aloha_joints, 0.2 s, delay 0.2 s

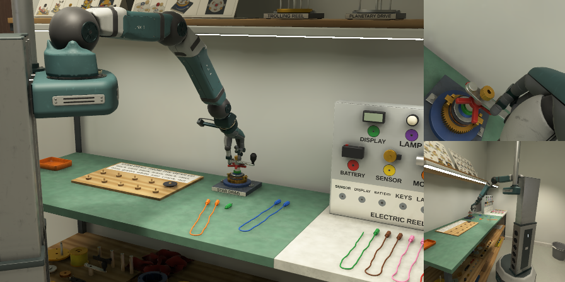R joints -38 84 59 -1 0, 604 444 951, 2 1 -100, 79 62 2, 27, tips 15 18 124, 15 76 125, 7 44 74. Torso joints 935. Base. Camera 19 -1325 1462, 26 94 -23, 96 -27 0
[-0.662, 1.466, 1.032, -0.025, -0.005, 0.28, 0.015, 0.018, 0.124, 0.015, 0.076, 0.125, 0.007, 0.044, 0.074, 0.935, 0.000, 0.000, 0.000]

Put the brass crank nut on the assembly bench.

[-0.676, 1.618, 0.686, 0.171, -0.001, 0.22, 0.015, 0.022, 0.124, 0.015, 0.072, 0.125, 0.006, 0.044, 0.074, 0.935, 0.000, 0.000, 0.001]
